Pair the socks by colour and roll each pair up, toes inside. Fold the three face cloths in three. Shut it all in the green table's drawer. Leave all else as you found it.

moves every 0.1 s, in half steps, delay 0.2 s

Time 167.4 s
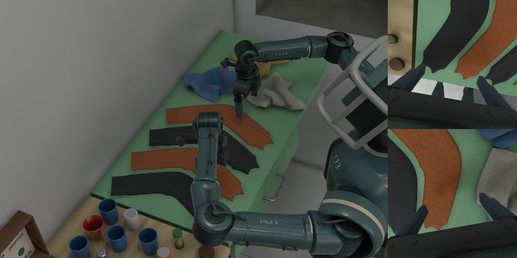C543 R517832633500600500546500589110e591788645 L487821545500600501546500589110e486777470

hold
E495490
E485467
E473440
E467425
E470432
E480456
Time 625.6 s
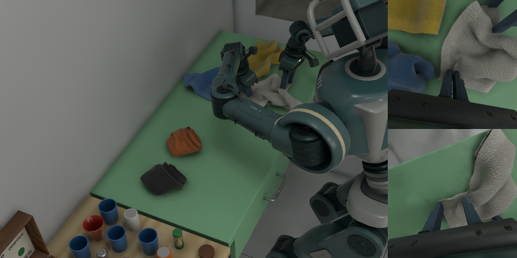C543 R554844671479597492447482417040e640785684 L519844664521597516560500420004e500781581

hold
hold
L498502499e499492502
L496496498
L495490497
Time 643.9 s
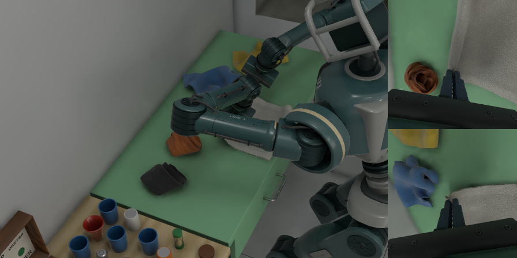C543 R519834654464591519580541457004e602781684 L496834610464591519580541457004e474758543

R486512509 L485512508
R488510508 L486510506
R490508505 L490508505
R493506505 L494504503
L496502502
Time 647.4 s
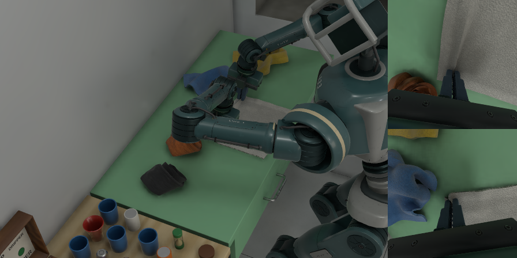C543 R513844657486599508587516454004e591783679 L490844613486599507587516454004e474765543

R500506500494500489500 L500506497493500490500
R500506500495500493500 L500506497495500493500
R501506501497500494500 L500506497496500496500
L500506497497500497500
hold
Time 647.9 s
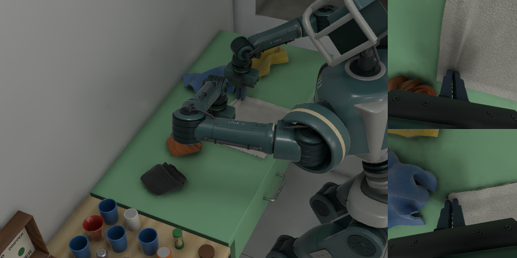C543 R513844657496600502588505453004e587783678 L490844613496600503588505454004e474766543

hold
R497506503500500497534 L494506500499500499534
R493506505 L492506503497500497500
R489506506500500497500 L487506505497500497500
R486502506500500497500 L488502508497502497500
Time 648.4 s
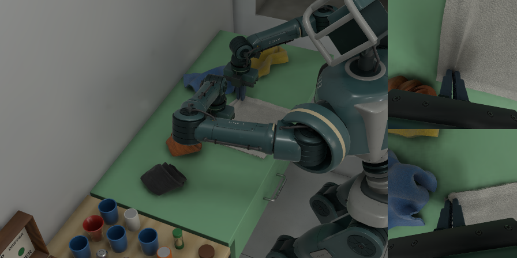C543 R513844657497600501588503453007e586783677 L489844613497600502588503454009e474767543

R486502506500500497500 L488502508e503498511
R489502506499500499500 L492504506499500499500
R494502503499500499500 L494502503
hold
hold
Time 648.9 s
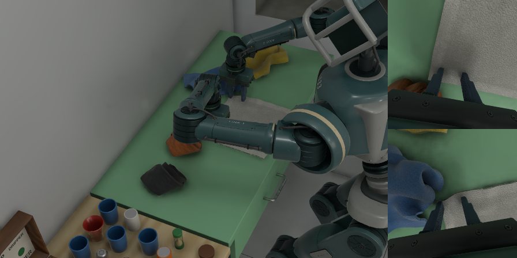C543 R510845659500600500588500453038e583783675 L486845615500600500588500453037e474767545

hold
R499496501500500500503 L497498500500500500503
R500490500 L497492500
R500482500 L500482500
R503474500 L503474500
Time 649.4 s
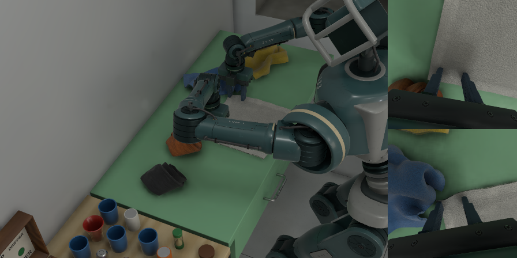C543 R509844659501600500588500453041e582783675 L486844615500600499588500453040e474767545

R506472497 L504472498
R508476497 L508476497
R513480495 L512480492
R518480492 L515480489
R522482491 L521482486
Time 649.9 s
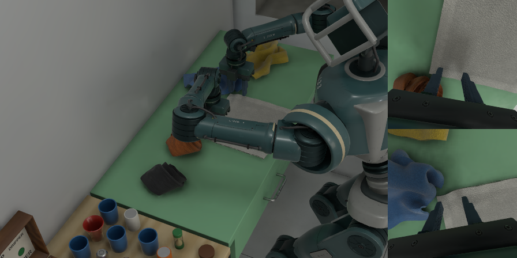C543 R511838659500600500588500453041e583780676 L487838614500600500588500453041e474764544

R526484489 L526484483
R531488487 L528486482e498484487
R532490489 L528488482
R525494490 L522494485
R514498494 L512498490
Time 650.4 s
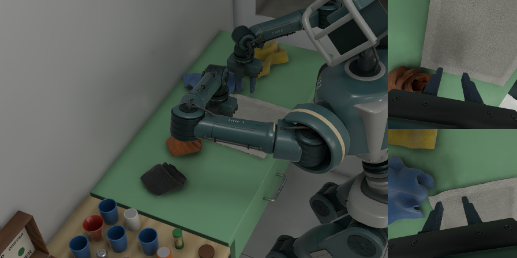C543 R518833656500600500588500453041e589778679 L494833610500600500588500453041e473761541

R506498497 L506500497
L503500500
hold
hold
R508502494 L505500494
R518502489 L514502488
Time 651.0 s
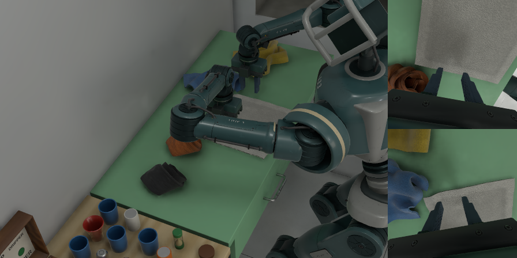C543 R521833655500600500588500453041e591778681 L496833608500600500588500453041e473760540

R530504485500502500500 L525504482
R537506480 L533506476500502500500
R539510479500502500500 L533510473
R537514480500502500500 L531514475500502500500
R536518481500502500500 L532518477
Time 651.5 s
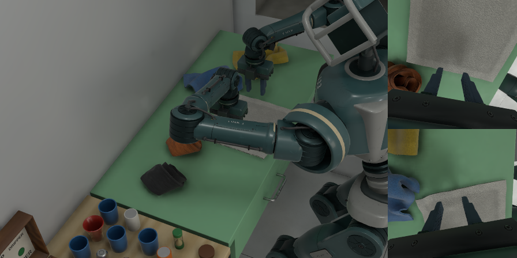C543 R527833651500600500588500452041e595779682 L502833604500600500588500453041e473760538

R532520483 L530520482500502500500e500502503
R528524485 L525524485
R525526488 L522524488
R517524491 L517522491
R510518495 L510516495
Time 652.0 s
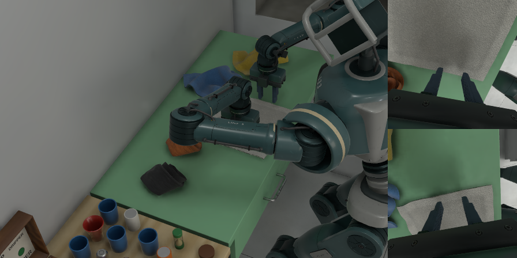C543 R536838646500600501587500451041e601782684 L509839599499600500587501451041e473761538

R504510498 L504510498
R501502499500502500500
R500500500
R500500500
hold
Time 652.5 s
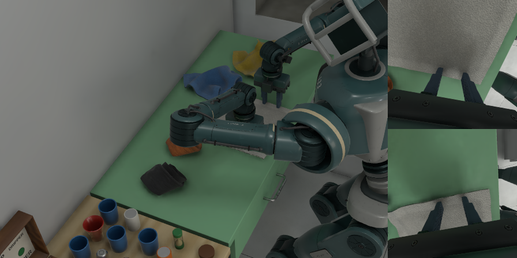C543 R539842645500600500587500451041e603784684 L512842597500600500587500451041e473764539

R500506500 L500506500
R500512500 L500512500
R500514500 L500514500
R500512500 L500512500
R500508500 L500508500
R500504500500500500497
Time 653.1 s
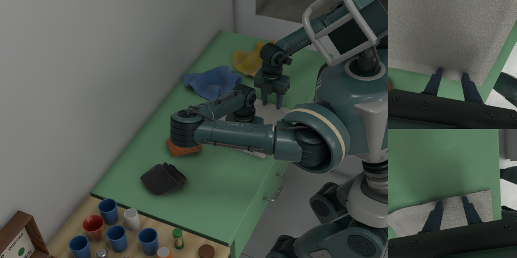C543 R539844645500600500587500450041e603784683 L512844597500600500587500451040e473765539

hold
hold
hold
hold
R500504500499500499497 L500504500499500499497
R500504500499500499497
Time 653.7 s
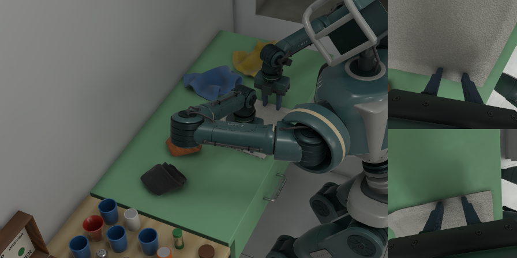C543 R539845645500600501587500450038e603785683 L512845597500600500587500451040e473765539

R500504500500500500497 L500504500500500500497
hold
R500504500500500500497 L500504500500500500497
hold
R500504500500500500497 L500504500499500499497
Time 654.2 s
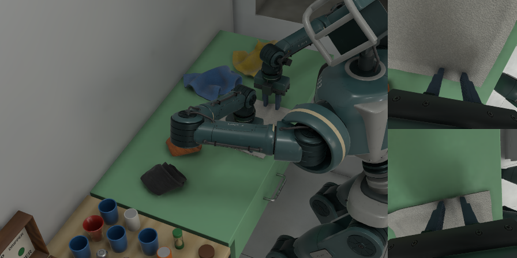C543 R539845645500600500587500450030e603785683 L512845598500600500587500451033e473765539

hold
R501504499499500499497 L499504499500500500497
hold
R500504500500500500497 L501504499500500500497
hold
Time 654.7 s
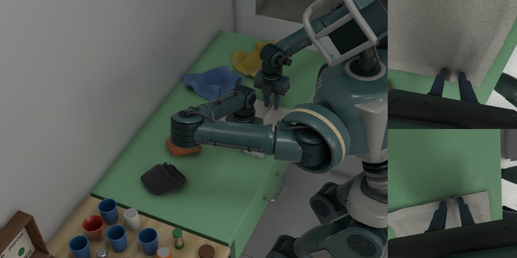C543 R539845645500600500587500450025e603785683 L512845598500600500587500451027e473765539

R500504500500500500497 L500504500500500500497
hold
R500504500500500500497 L500504500499500499497
hold
R500504500500500500497 L499504499500500500497
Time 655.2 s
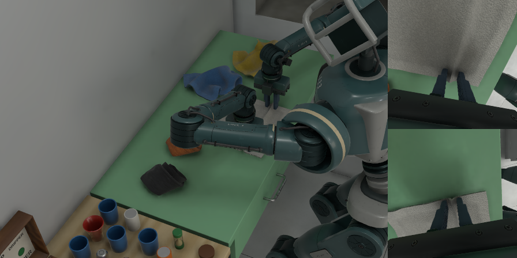C543 R539845645500600500587500451017e603785683 L512845598500600500587500451020e473765539

hold
R501504501499500499497 L501504499500500500497
hold
R500504500500500500497 L500504500499500499497
hold
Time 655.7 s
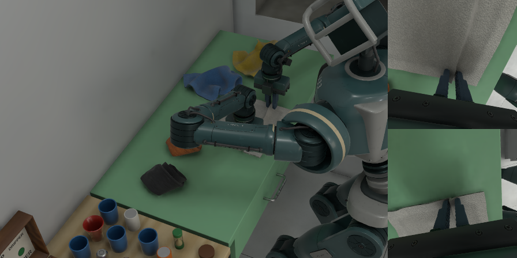C543 R539845645500600500587500451012e603785683 L512845598500600500587500451014e473765539

R500504500501500499497 L500504500500500500497
hold
R500504500500500500500 L500504497500500500497
hold
R500504500500500500497 L501504499
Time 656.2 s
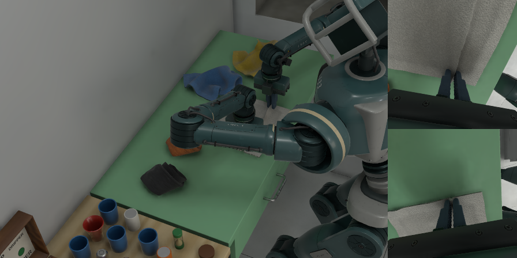C543 R539845645501600500587500451006e603785683 L512845598500600500587500451006e473765539

hold
hold
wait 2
R500504500500500500506
hold
hold
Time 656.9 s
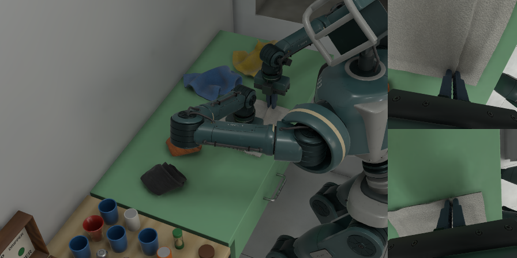C543 R539845645500600500587500451005e603785683 L512845598500600500587501451005e473765539

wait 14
R500504500500500500490 L501504499499500499490
hold
hold
hold
hold
R499498501 L500498500501502501500
R497488503500500503500 L497488500502500504500
R494474503505500507500 L496474502503500506500
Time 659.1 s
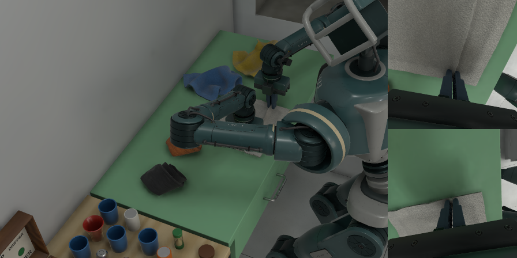C543 R539845645500600500587500451005e603785683 L512845598500600500587500451005e473765539

R493460505506500511500 L494460503505500510500
R492450506506500511500 L490450505506500511500e504462498
R489444506508502512500 L487444505506500514500
R489440503509502514500 L483442506509502517500
R487442505509504517500 L482444508511504518500
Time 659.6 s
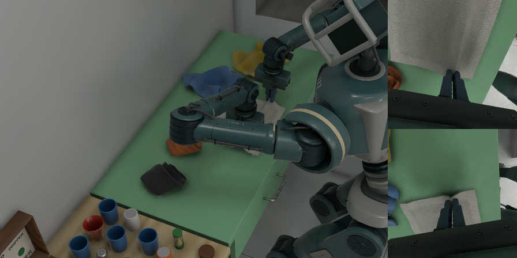C543 R537837646493600504587508451004e604781684 L511837598493600504587508451004e473760538

R486444506511506518500 L478444509511506518500
R486446503512506519500 L476444511511508518500
R486444501512508519500 L475446510512508519500
R487444499512508519500 L472446510512506519500
R488444495512508519500 L473444505512508519500e508466477
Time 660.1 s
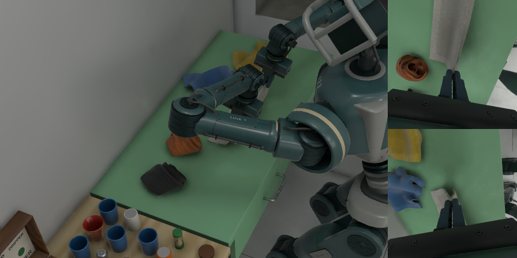C543 R534821647478597514582526449004e605774685 L505821600478597514582526449004e474750534

R491444492511508518500 L477444501511510518500
R494448489511508515500 L479450497511508515500
R492456488510508512500 L481458497509506514500
R494468489507506510500 L487468496507506510500
R498482493503504506500 L494482497503504506500
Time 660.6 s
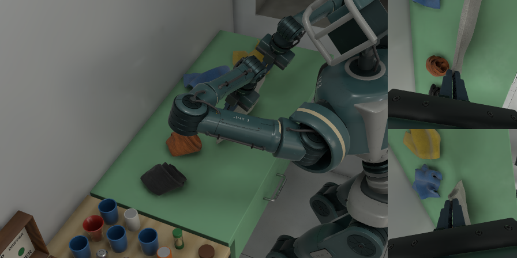C543 R531806646464589526572545447004e602768685 L499806601464590527572545447004e475743527

R500492497 L496492499
hold
hold
hold
hold
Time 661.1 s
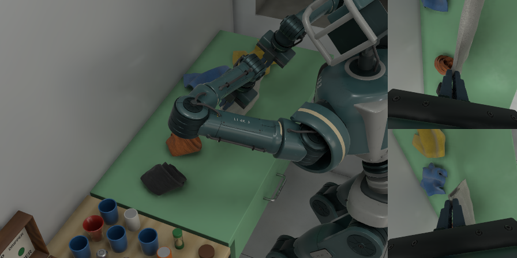C543 R531801644461587531568550446004e599765684 L497801601461587530568550447004e476741524

hold
hold
hold
hold
hold
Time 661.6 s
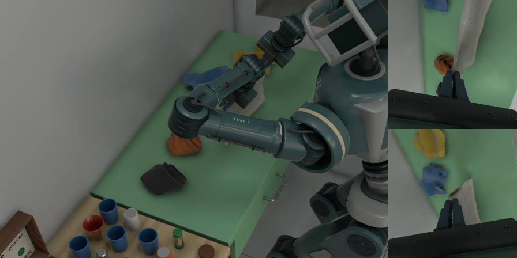C543 R531801644461587531568550446004e599765684 L497801601461587530569550447004e476741524

hold
hold
hold
hold
hold
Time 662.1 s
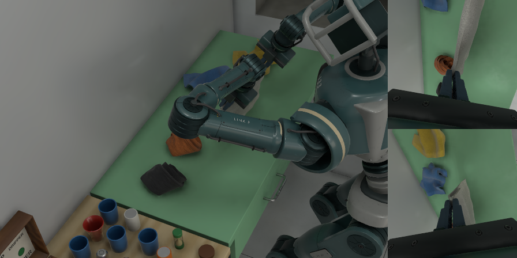C543 R531801644461587531568549446004e599765684 L497801601461587530569550447004e476741524

hold
hold
hold
hold
hold
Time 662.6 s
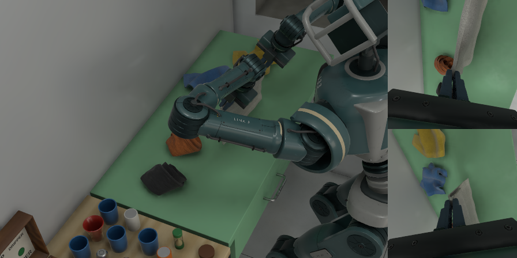C543 R531801644461587531568549446004e599765684 L497801601461587530569550447004e476741524

hold
hold
hold
hold
hold
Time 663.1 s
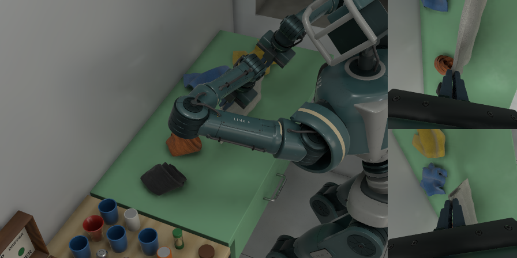C543 R531801644461587531568550446004e599765684 L497801601461587530569550447004e476741524

hold
hold
hold
hold
hold
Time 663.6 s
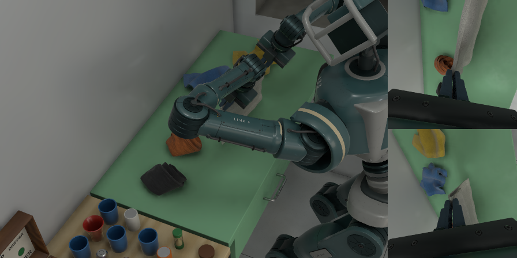C543 R531801644461587531568550446004e599765684 L497801601461587530569550447004e476741524

hold
hold
B499503502
B497508505
B495514509
B493520513
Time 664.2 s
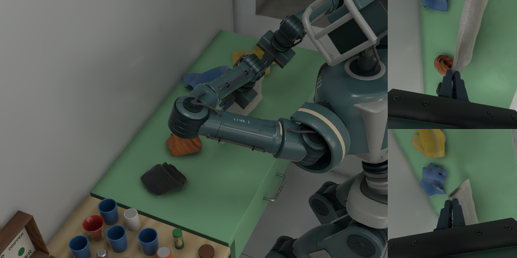C543 R530801644461587530568549446004e599765684 L497801600461587530569550447004e476741523

B491525516
B489529518
R499498499501500501500 B488531520
B487533521
B487534522
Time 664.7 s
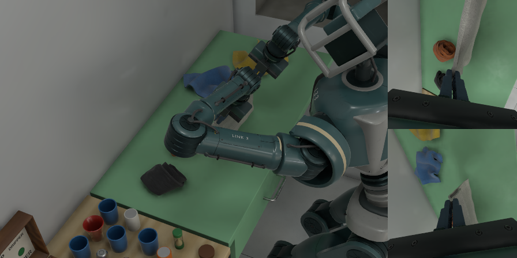C543 R522801628459587528571549450004e589766672 L491801583459587528571550450004e474741506

B487535523
B487534522
B488532521
B489530519
B490526517
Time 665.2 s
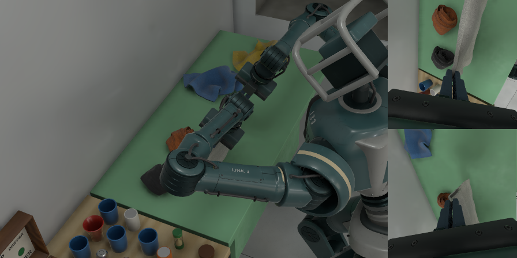C543 R510801603457587525575550456004e573765652 L483801555457587525575550457004e472741476

B492522514
B494516510
B496511507
hold
hold
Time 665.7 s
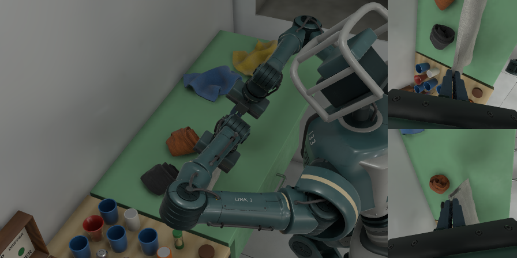C543 R503801584455587523577550461004e562765637 L478801535455587522578550461004e473741456

hold
hold
hold
hold
hold
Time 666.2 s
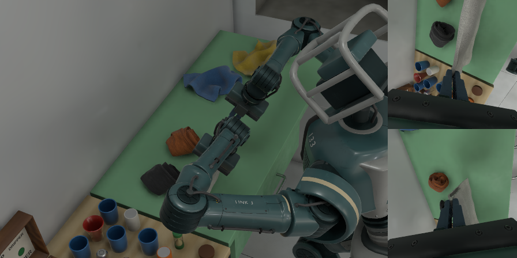C543 R502801583455587522577550461004e562765636 L478801533455587522578550461004e473741454

hold
hold
hold
hold
hold
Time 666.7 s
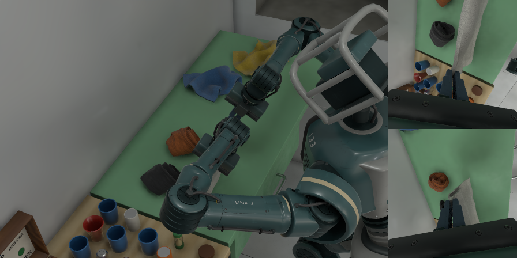C543 R502801582455587522577550461004e562765636 L478801533455587522578550461004e473741454

hold
hold
R503502498 L502502499
R508504497 L504506499500502500500
R511508495500502500500 L506512498500504500500
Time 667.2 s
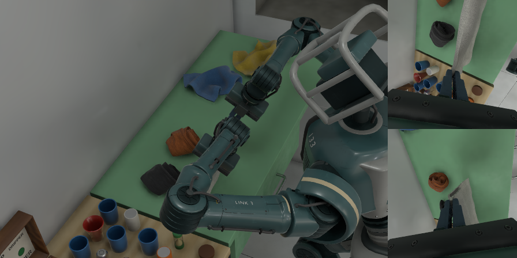C543 R502801582455587522577550461004e562765636 L478801533455587522578550461004e473741454

R512514496500504500500 L504518499503504500500
R506522498 L498526501
R498530501 L492530503500500500500
R491534504 L487530507
R484532509 L484530509
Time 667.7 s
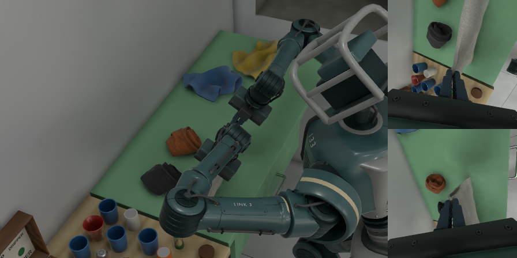C543 R504805581456587523577550460004e562767636 L479806533456587524577550460004e472743454

R481530511 L481528511
R478526514 L478524511
R475524513 L475522513
R473522514 L473522514
R471522514 L472522513
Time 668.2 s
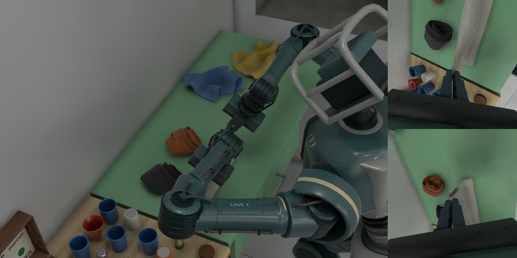C543 R500813584456587523577550460004e562772636 L474814536456587523577550460004e470748456

R472522515 L472522513
R473522514 L473522514
R473522514 L474522516e497508512
R473522514 L473522514e497506510
R475524513 L475520513
